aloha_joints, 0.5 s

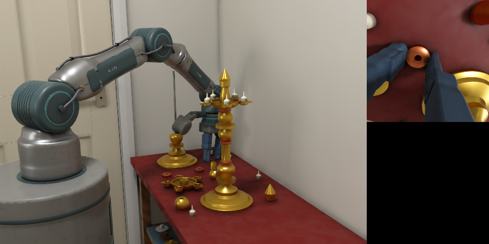R joints -28 66 62 1 58 -80, 628 327 13, -11 -4 -99, -95 -29 12, 32. Torso joints 127. Base. Camera -44 -1101 520, 36 90 -22, 92 -38 -3
[-0.492, 1.154, 1.079, 0.026, 1.021, -1.391, 0.35, 0.127, 0.000, 0.000, 0.000]

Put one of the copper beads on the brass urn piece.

[-0.498, 1.054, 1.134, 0.035, 1.063, -1.385, 0.26, 0.127, 0.000, 0.000, 0.000]
